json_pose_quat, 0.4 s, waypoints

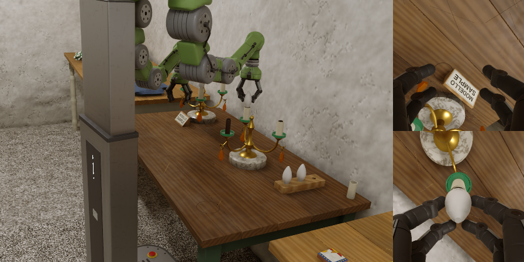R 570 23 254, 0 0 -100, -68 73 0, 29, tips 18 -22 146, 18 23 146, -18 12 143, -18 -11 143. L 440 407 160, 0 0 -100, -55 83 0, 63, tips 19 40 147, 18 -39 146, -18 -40 147, -18 40 146. Base. Camera -631 -1264 722, 55 76 -34, 82 -57 5
{"right": {"position": [0.570, 0.023, 0.254], "rotation": [0.002, 0.365, -0.931, 0.000], "gripper": 0.029, "thumb": [0.018, -0.022, 0.146], "index": [0.018, 0.023, 0.146], "middle": [-0.018, 0.012, 0.143], "ring": [-0.018, -0.011, 0.143]}, "left": {"position": [0.440, 0.407, 0.160], "rotation": [0.002, 0.289, -0.957, 0.001], "gripper": 0.063, "thumb": [0.019, 0.040, 0.147], "index": [0.018, -0.039, 0.146], "middle": [-0.018, -0.040, 0.147], "ring": [-0.018, 0.040, 0.146]}, "base": [0.000, 0.000, 0.000]}

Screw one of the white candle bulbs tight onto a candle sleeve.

{"right": {"position": [0.575, 0.011, 0.252], "rotation": [-0.001, -0.012, -1.000, -0.001], "gripper": 0.014, "thumb": [0.018, -0.016, 0.144], "index": [0.018, 0.011, 0.143], "ring": [-0.018, -0.012, 0.143]}, "left": {"gripper": 0.064, "thumb": [0.019, 0.039, 0.146], "index": [0.018, -0.040, 0.146], "ring": [-0.018, 0.039, 0.147]}}
